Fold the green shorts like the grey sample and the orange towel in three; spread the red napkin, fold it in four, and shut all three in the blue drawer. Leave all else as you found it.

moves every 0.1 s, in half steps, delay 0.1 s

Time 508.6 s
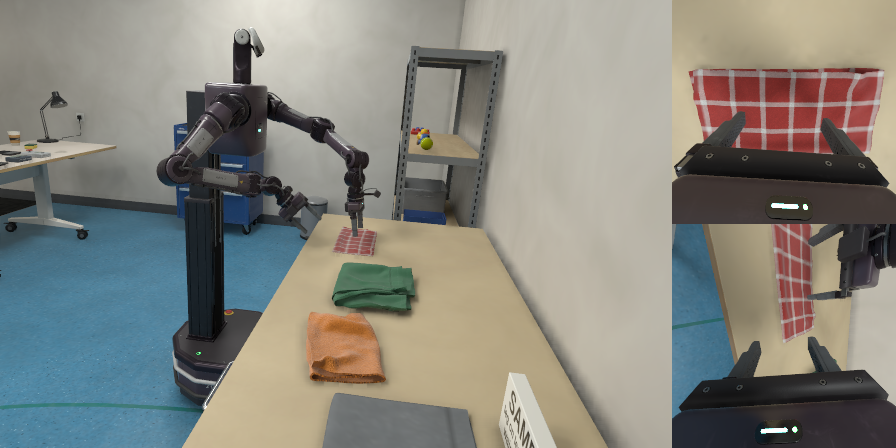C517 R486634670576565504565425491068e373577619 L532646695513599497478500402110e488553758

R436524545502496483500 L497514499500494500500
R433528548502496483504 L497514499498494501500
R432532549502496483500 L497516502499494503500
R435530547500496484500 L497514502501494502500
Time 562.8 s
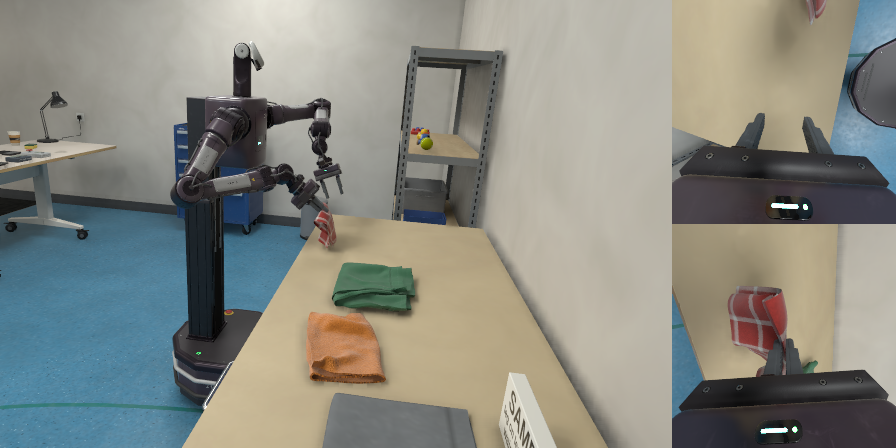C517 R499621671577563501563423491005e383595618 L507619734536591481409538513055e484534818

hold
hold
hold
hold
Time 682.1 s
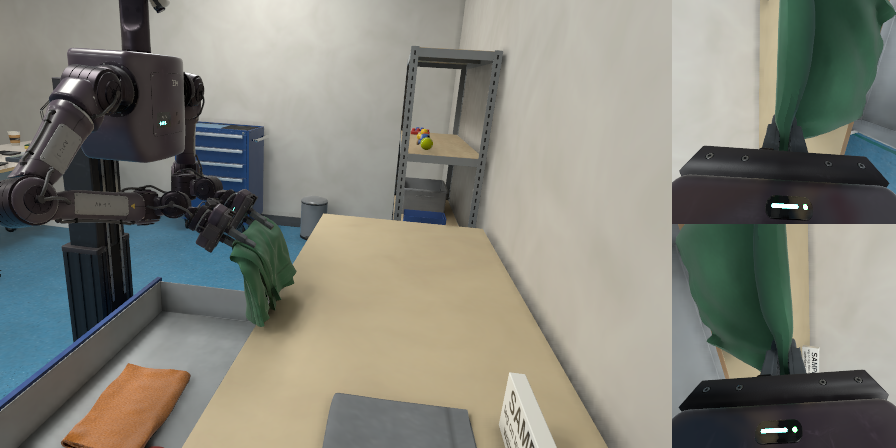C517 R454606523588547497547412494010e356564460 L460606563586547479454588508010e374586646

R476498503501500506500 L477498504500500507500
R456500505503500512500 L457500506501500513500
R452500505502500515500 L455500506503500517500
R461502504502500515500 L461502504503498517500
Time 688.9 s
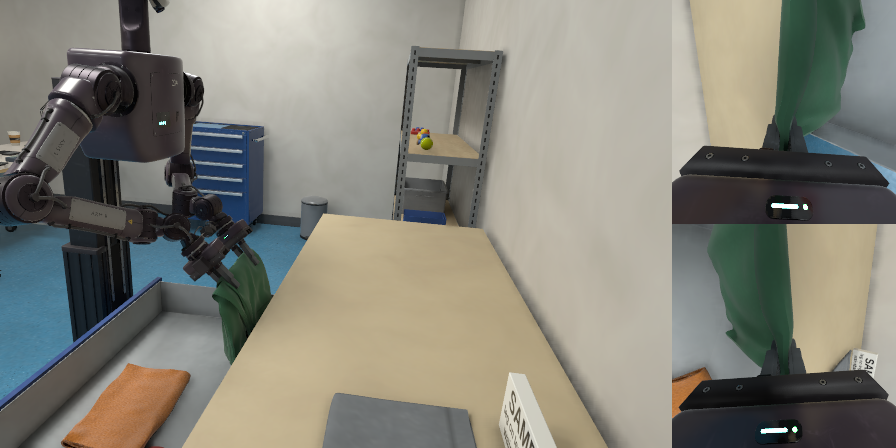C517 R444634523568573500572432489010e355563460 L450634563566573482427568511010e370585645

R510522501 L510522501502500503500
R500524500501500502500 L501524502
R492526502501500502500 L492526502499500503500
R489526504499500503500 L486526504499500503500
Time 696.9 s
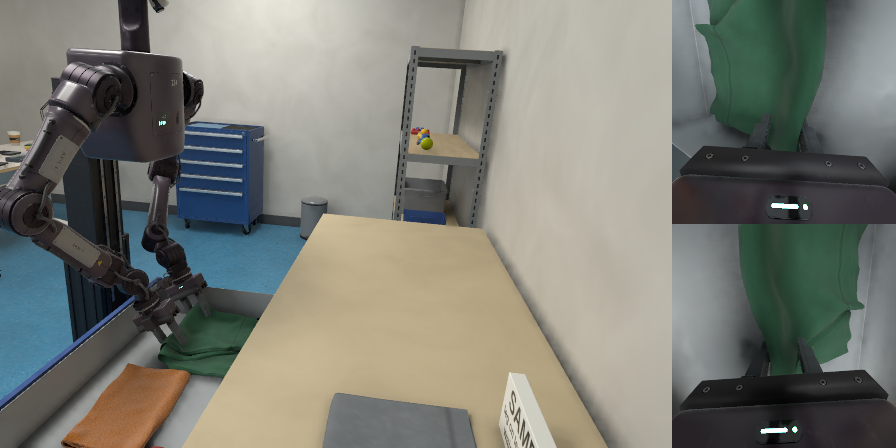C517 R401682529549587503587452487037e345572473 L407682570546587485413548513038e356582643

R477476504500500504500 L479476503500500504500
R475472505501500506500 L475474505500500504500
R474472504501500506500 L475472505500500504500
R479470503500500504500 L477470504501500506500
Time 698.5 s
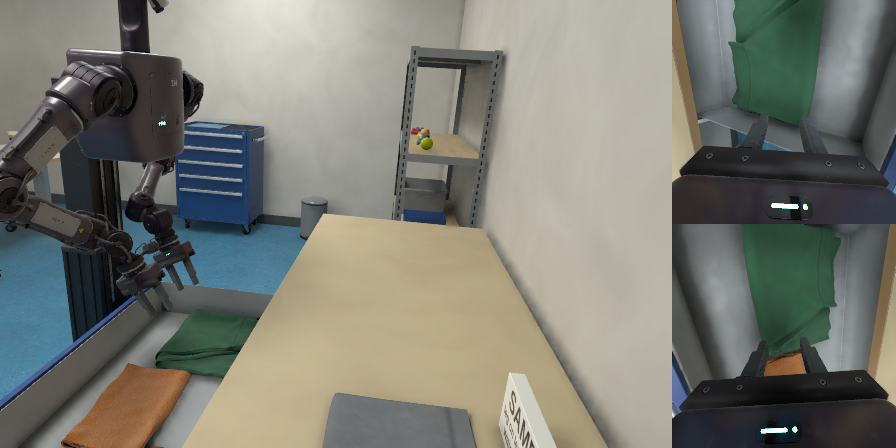C517 R392657531547588504588454487045e340562463 L398658571544588485412546514045e349576652

hold
R501500502
L500500500
hold
R501500502
L501500502
hold
R494492497497502495497 L502492515501498497503
R479482487494502485500 L504478542500498493500
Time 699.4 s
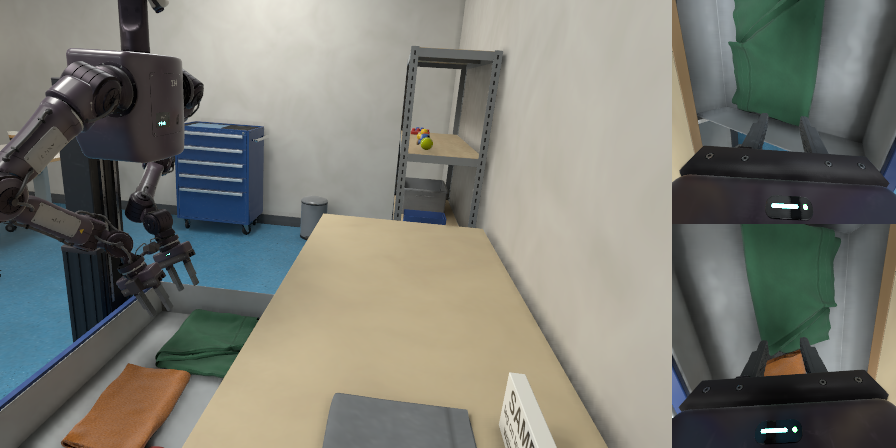C517 R392657531547588503588454487045e340562463 L398657571544588485412546513045e349576652

R467474480492504479500 L503468561501498490507
R465470479490504476500 L504466565500498488500
R466470478490504476500 L505466564500498488510
R466472478491504477500 L507466563500498488500e514468555
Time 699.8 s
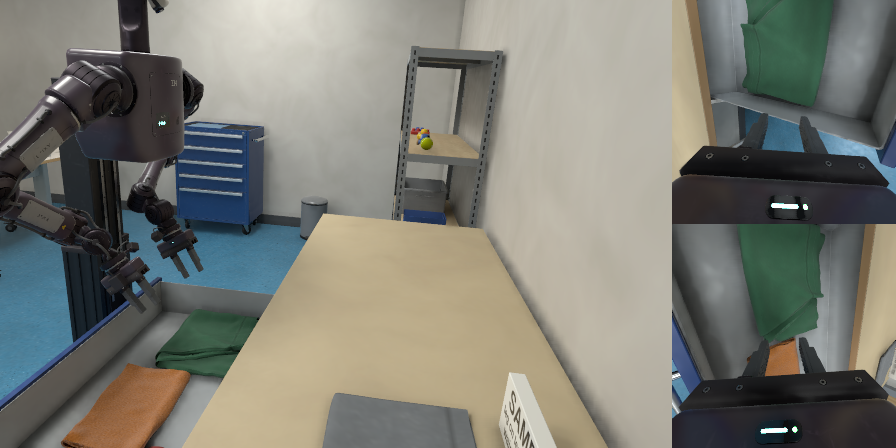C517 R385652526560580497579440488042e335560464 L399651584551585486416553512045e348571662

R475478482493504483500 L506474550502498492500
R490490492495502491500
R499498498499500498497 L502498503
hold
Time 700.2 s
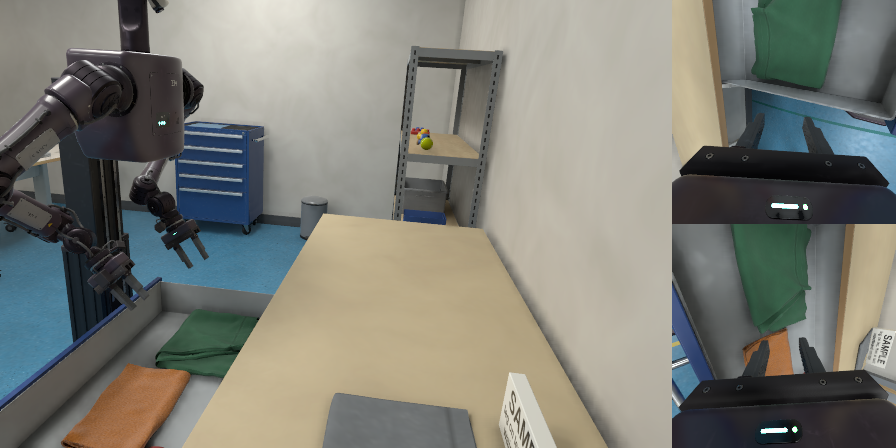C517 R381648523568573493572431490042e331559466 L400646592555582487418556512055e350566671

hold
hold
hold
hold
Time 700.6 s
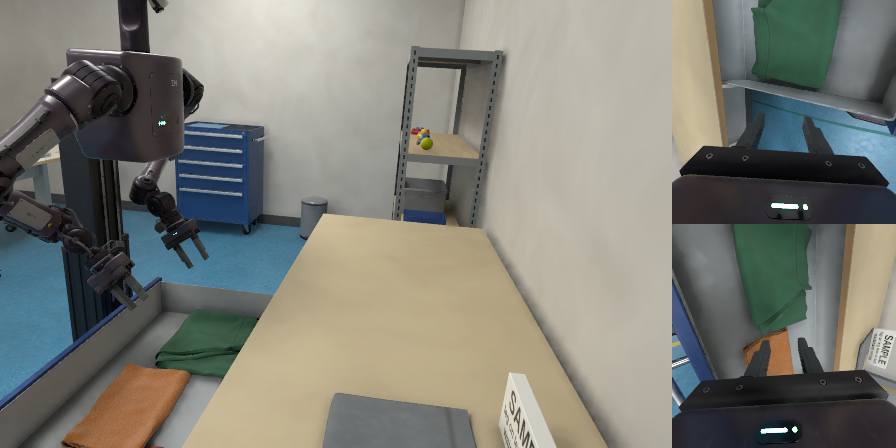C517 R381648523568573493572432489039e331559466 L400646592555582487418557512055e350566671

hold
B497498500
B488494500
L497500499499500498500 B474488500
B462482500
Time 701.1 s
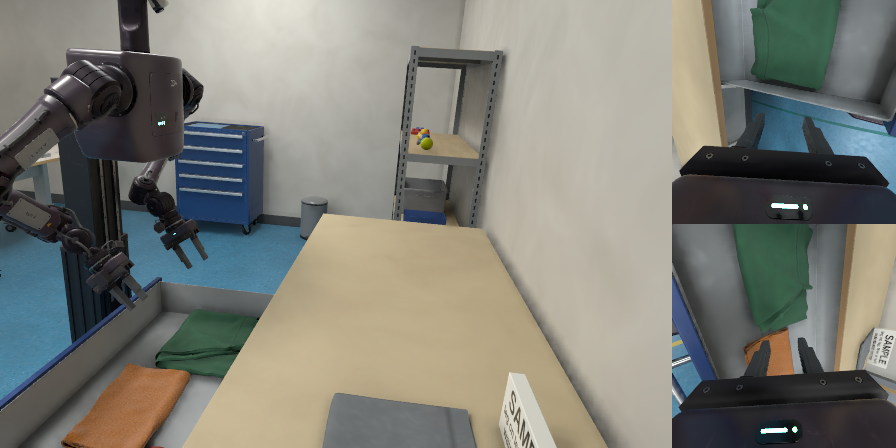C517 R379648523567573493573432490039e329559465 L398647592555583487418556512055e348566670

L487496498 B454478501
B449476501
B448475500
B452477500
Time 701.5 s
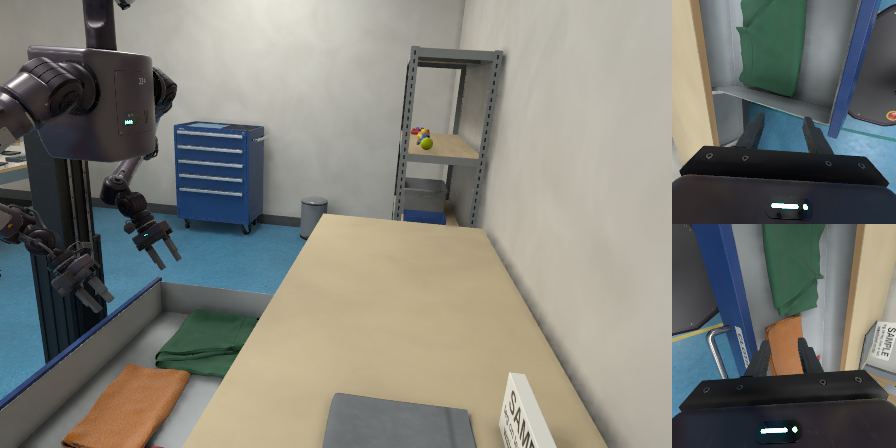C517 R357648516568573493572432490039e309559459 L376646585556582487419557512055e327566664

B459481500
B468485500
L506502503 B481490500
B493497500
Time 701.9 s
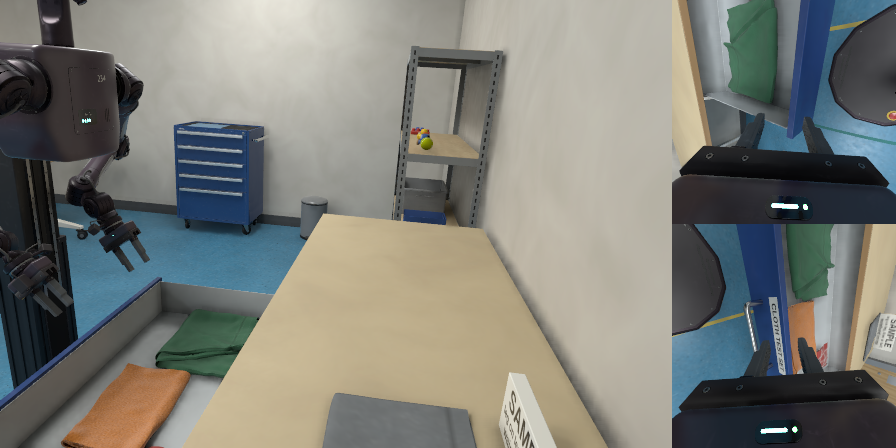C517 R337648510568573493572432489039e289559453 L356646579556582487419557512055e307566658

hold
hold
hold
hold
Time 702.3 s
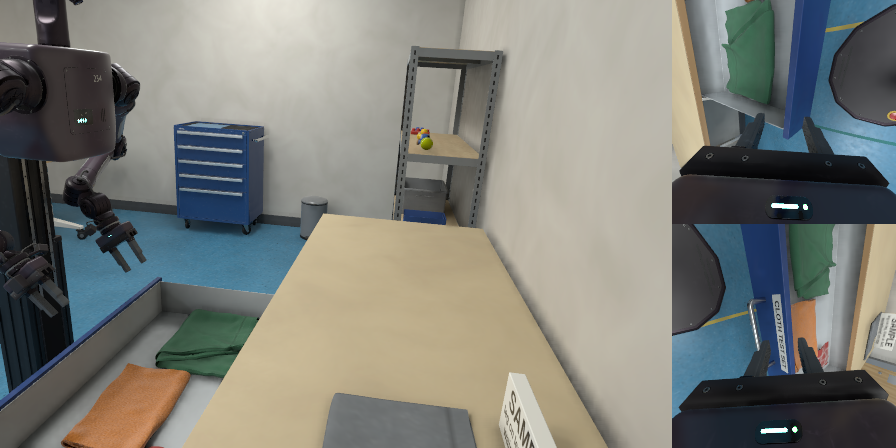C517 R337648510568573493573432490039e287559452 L356646579556582487419557512055e306566657

hold
hold
hold
hold
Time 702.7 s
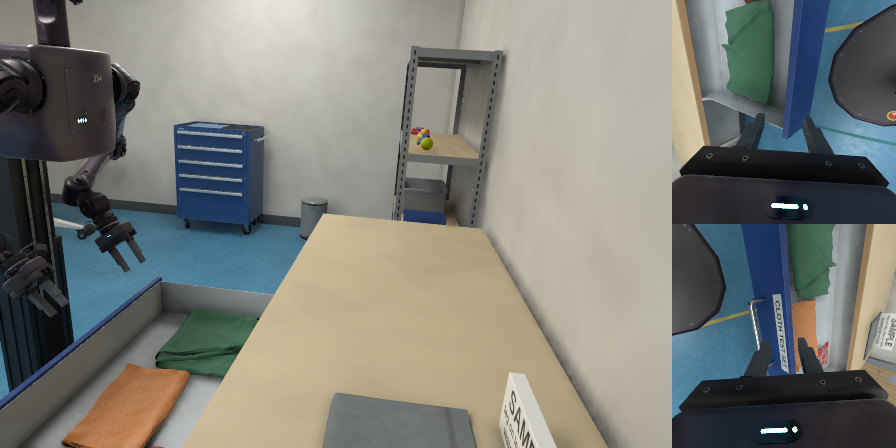C517 R336648509568573493572432489039e287559452 L355646579556582487419557512055e306566657

R498532497499500494500e484508521
R493564492497502490500e477522539
R488574491496502489500
R489572490497502488500
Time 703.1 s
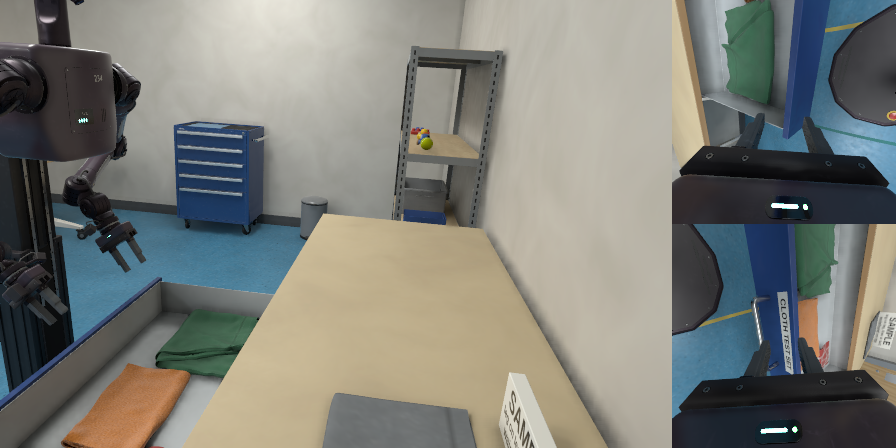C517 R335655508571570492570429490039e284562457 L355646579556582487419557512055e306566657

R491572489497502488500
R492568491496502489500
R495540496
R499512498
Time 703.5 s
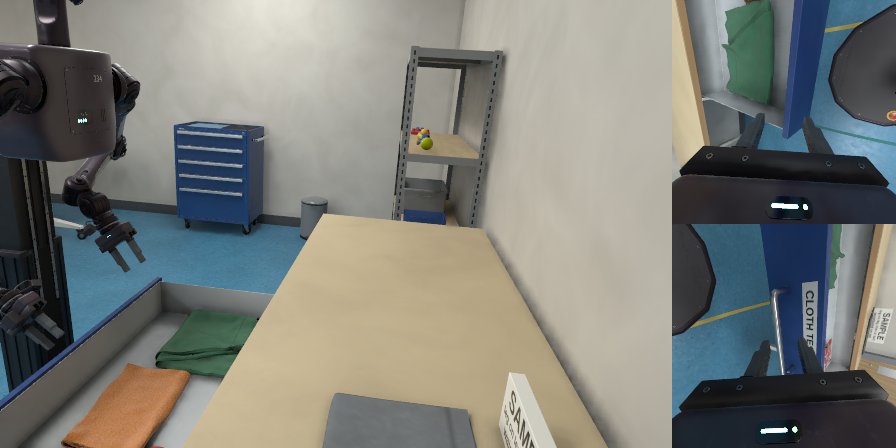C517 R333671506577563489562422491039e283570469 L355646579556582487419557512055e306566657

hold
hold
R500500500500500500500
hold
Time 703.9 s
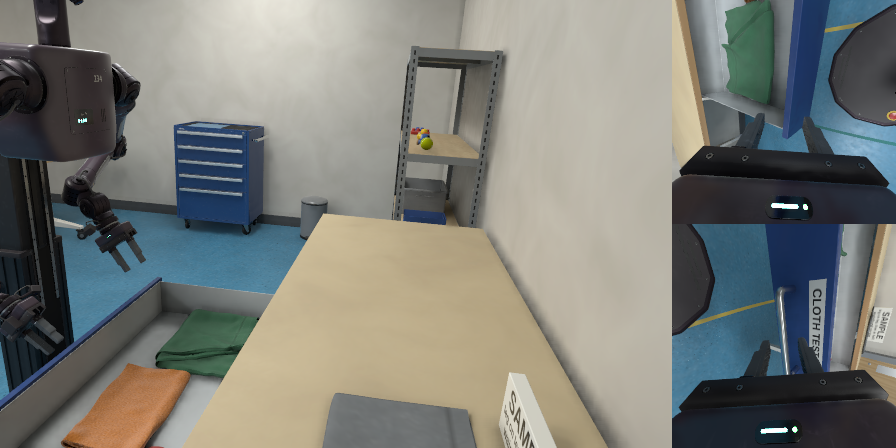C517 R333673506577562489562422491039e283571471 L355646579556582487419557512055e306566657

R506504499
R518514494
R525520492
R525522492
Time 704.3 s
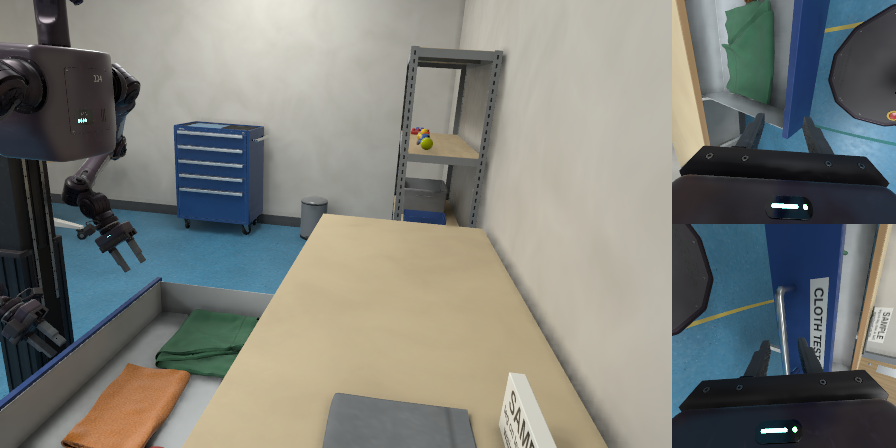C517 R335675505578562488561422491039e284572471 L355646579556582487419557512055e306566657

R525522492500500500497
R525522492
R526520494
R525520492
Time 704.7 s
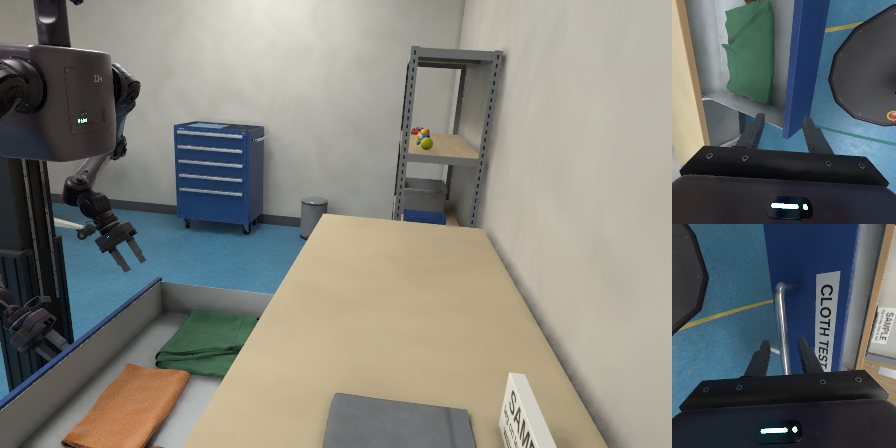C517 R341680503578562488561421491038e286574473 L355646579556582487419557512055e306566657

R519516493
hold
hold
hold
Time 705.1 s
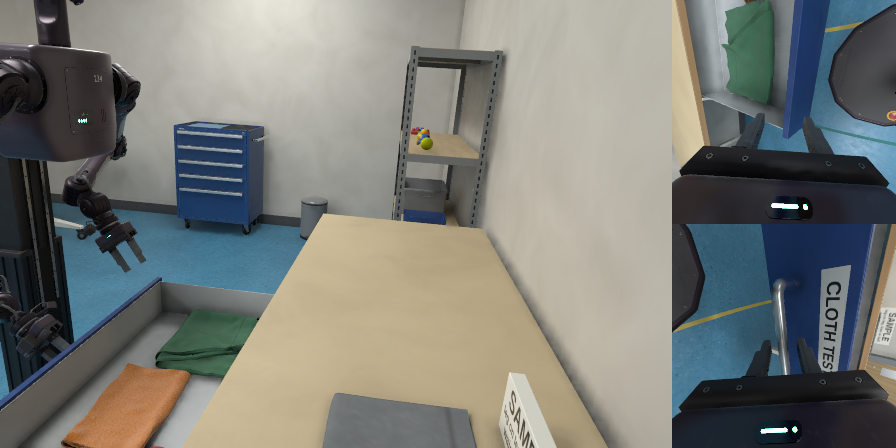C517 R344682502578562489561422491036e289576474 L355646579556582487419557512055e306566657

hold
R500500500
hold
hold
R500500500500500500464
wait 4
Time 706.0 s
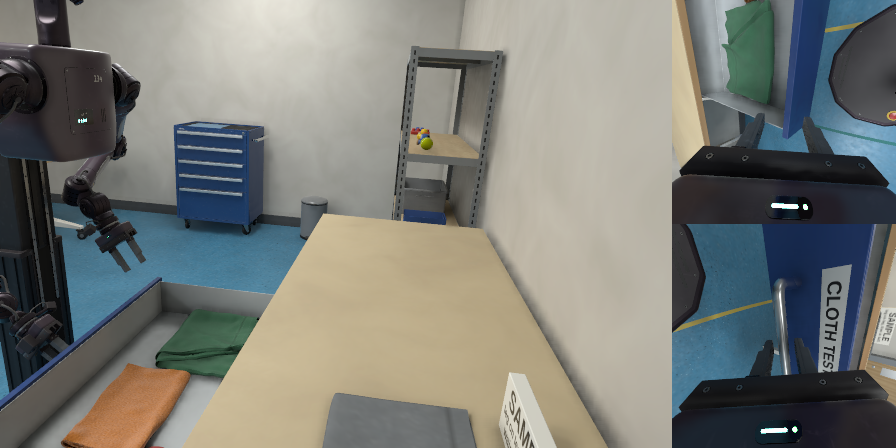C517 R344682502578562489561422491023e289576474 L355646579556582487419557512055e306566657

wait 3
R501500502
R504500500
R507500500
R513500499
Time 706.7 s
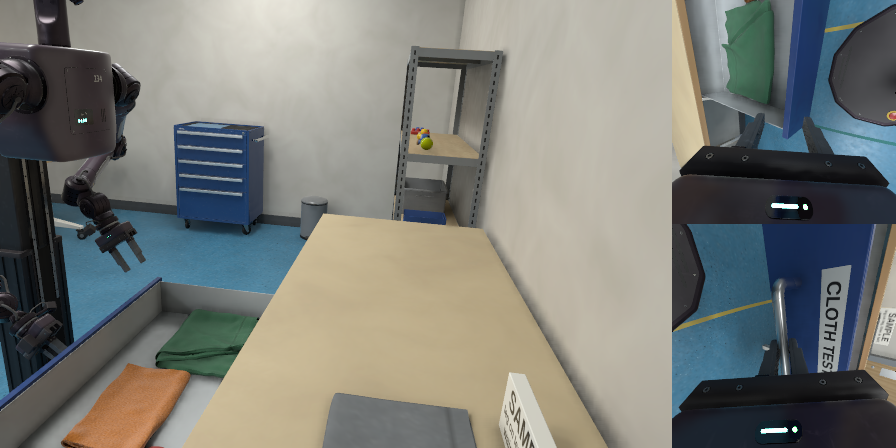C517 R344682502578562488561422492014e289576474 L355646579556582487419557512055e306566657

R520500498
R528500497
R539500496
R550500494
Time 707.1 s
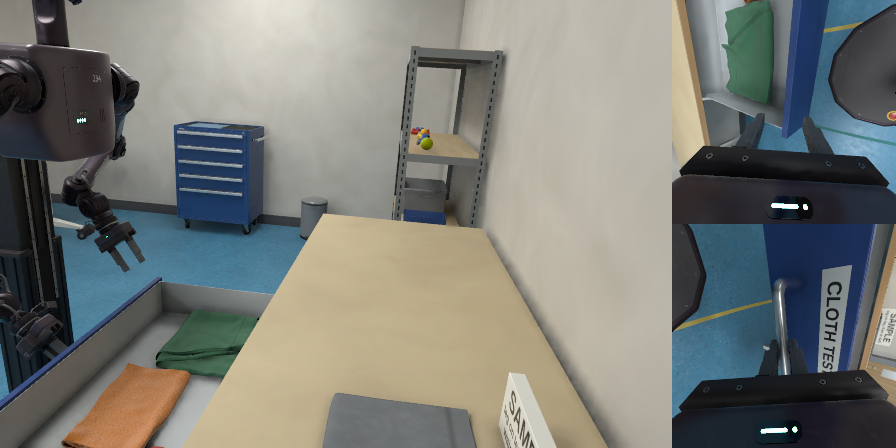C517 R345682502577563488562422492014e289575473 L354646579556582487419557512055e306566657

R554500494
R554500494
R556500493
R556500493
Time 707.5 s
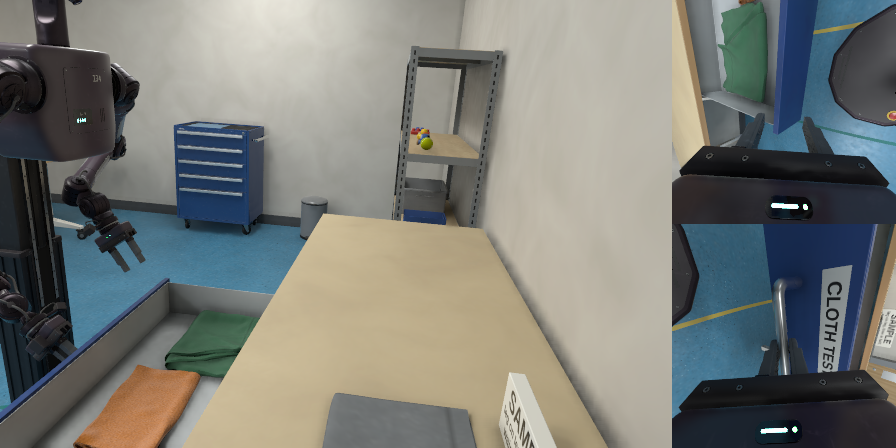C517 R352682501577563488563422492014e291576471 L355646579556582487419557512055e306566657

R558500492
R559500491
R562500491
R564500490
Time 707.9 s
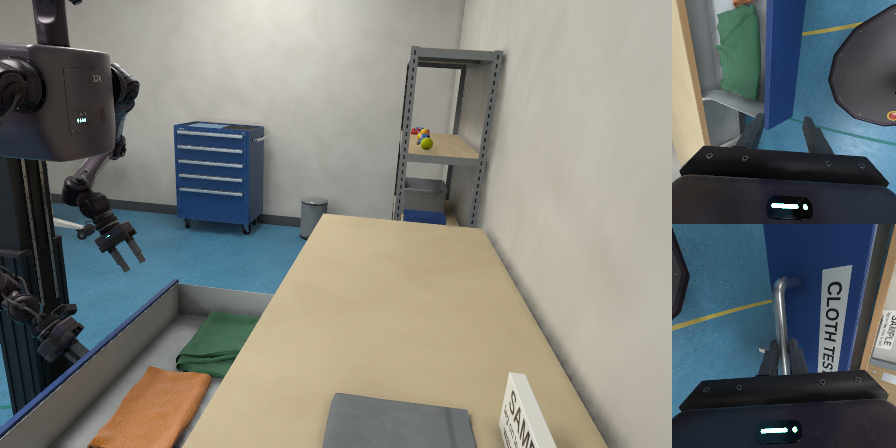C517 R360682500577563488563423492014e294577470 L355646579556582487419557512055e306566657

R564500490
R566500489
R568500490
R568500490
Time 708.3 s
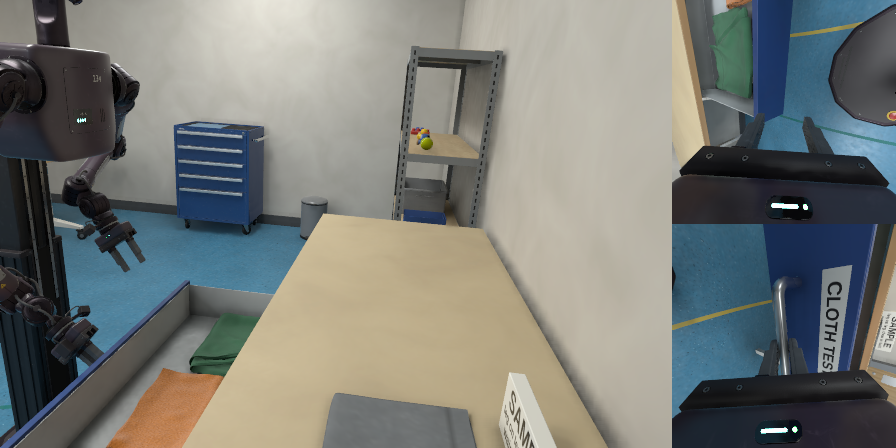C517 R369682499577563489563422492014e298577469 L355646579556582487419557512055e306566657

R568500490
R567500488
R569500487
R569500487
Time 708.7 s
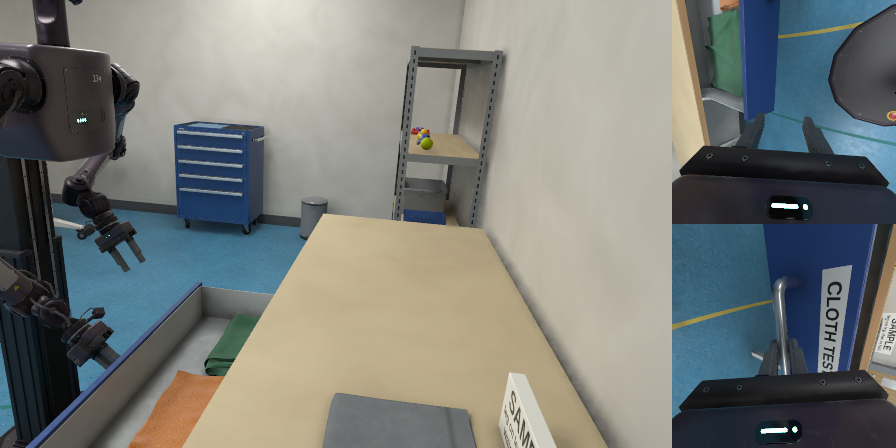C517 R380682497577563489563422492014e302579468 L355646579556582487419557512055e306566657

R569500487
R569500487
R569500487
R567500488
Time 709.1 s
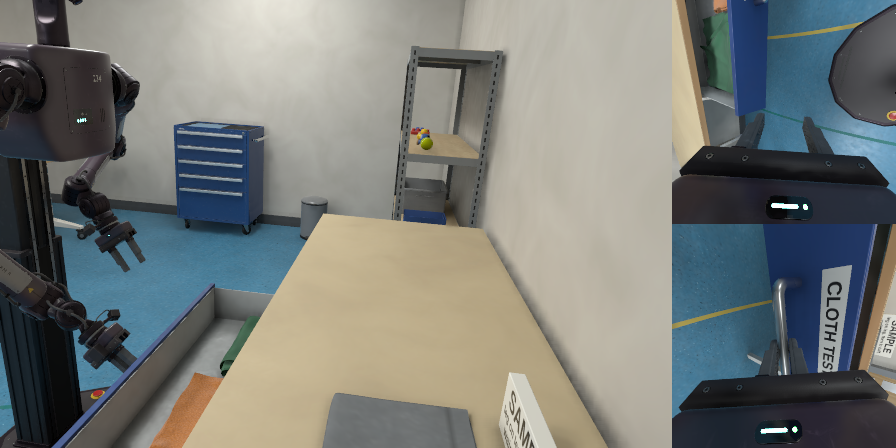C517 R390682496577563489562422492014e307580468 L355646579556582487419557512055e306566657

R567500488
R566500487
R566500487
R565500488
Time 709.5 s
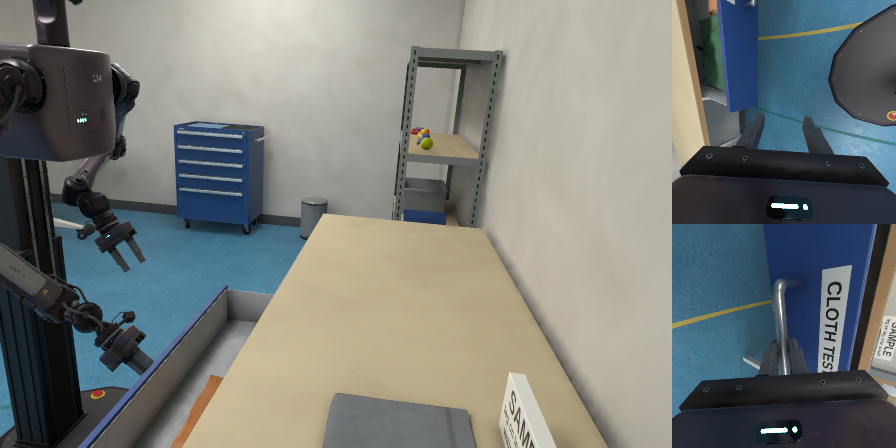C517 R401682495577563489562422492014e312581469 L355646579556582487419557512055e306566657

R564500486
R562500487
R560500488
R557500487
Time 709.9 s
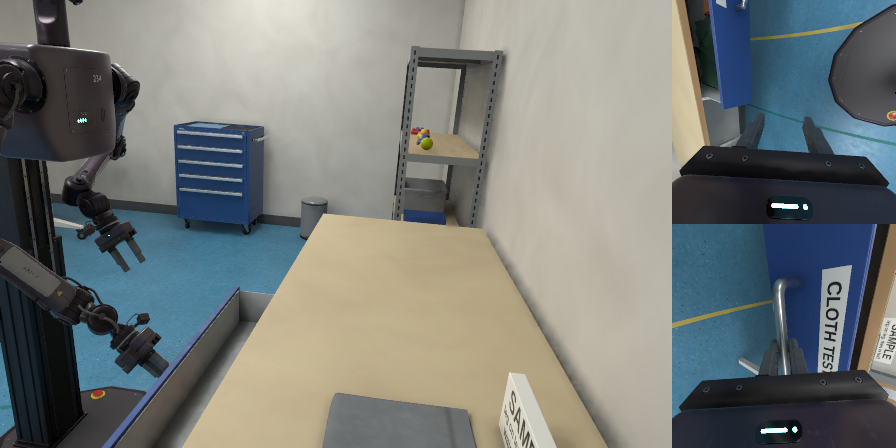C517 R411682493577563489562422492014e318582471 L355646579556582487419557512055e306566657

R556500488
R555500486
R553500487
R550500487
